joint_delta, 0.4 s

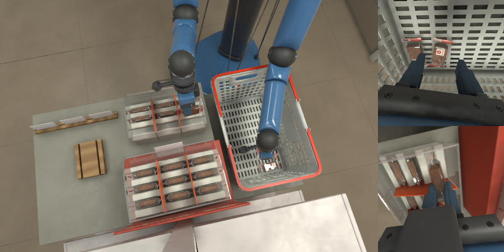R joints -27 29 97 4 -110 -101, 565 46 331, 22 19 -96, 73 61 29, 16. L joints 16 18 72 -12 -92 102, 500 388 91, -10 19 -98, -88 -48 0, 56. Torso joints 601. Base. Camera 828 198 1210, -23 -13 -96, -48 88 0

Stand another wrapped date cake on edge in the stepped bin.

R487544325472517497499 L514516389503598506500 B500500500
